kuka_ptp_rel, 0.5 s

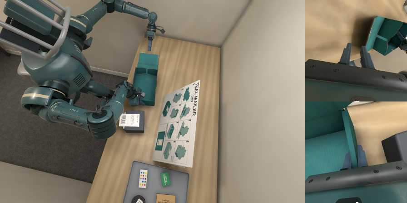R joints 112 18 -128 119 61 -61 114, 449 -72 811, 50 -2 -86, -5 -100 0, 9. L joints 86 69 -97 77 133 -79 -6, 461 357 839, -5 -66 -75, -8 -75 66, 24. Torso joints 289. Base. Camera 490 -429 1655, 2 40 -92, 100 5 4

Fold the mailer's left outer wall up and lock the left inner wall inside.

R: GRIP(6.6)
L: PTP_REL {A1 -3.28, A2 -0.61, A3 -0.27, A4 0.63, A5 0.19, A6 4.11, A7 -0.23}
